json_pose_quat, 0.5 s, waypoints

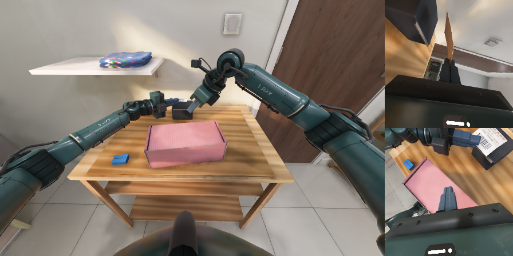R 541 -21 203, 28 50 -82, 87 -50 0, 0. L 689 46 164, 58 -81 -9, 9 -6 99, 0. Base. Head -3 39. Camera 115 -4 452, 78 -4 -63, -5 -100 0
{"right": {"position": [0.541, -0.021, 0.203], "rotation": [0.150, -0.825, -0.479, -0.260], "gripper": 0.000}, "left": {"position": [0.689, 0.046, 0.164], "rotation": [0.644, 0.700, 0.238, 0.193], "gripper": 0.000}, "base": [0.000, 0.000, 0.000], "head": [-0.049, 0.676]}

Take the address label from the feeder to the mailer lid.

{"left": {"position": [0.586, 0.064, 0.201], "rotation": [0.629, 0.702, 0.271, 0.194]}}
